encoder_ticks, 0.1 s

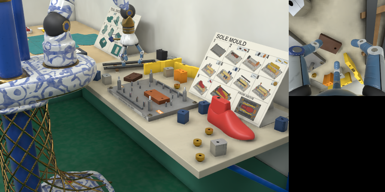R joints -30 32 -25 123 28 30 -39, 439 58 907, 1 1 -100, 92 40 2, 81, tips 0 -49 146, 42 24 146, -42 24 147. Torso joints 591. Base. Camera -428 -1516 1487, 47 79 -40, 85 -52 -1
1704,2408,1758,3447,2362,2389,1601,81,0,-49,146,42,24,146,-42,24,147,591,0,0,2048

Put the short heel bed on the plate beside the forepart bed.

1771,2418,1783,3475,2367,2351,1524,83,0,-49,146,43,24,147,-43,24,147,591,0,0,2048
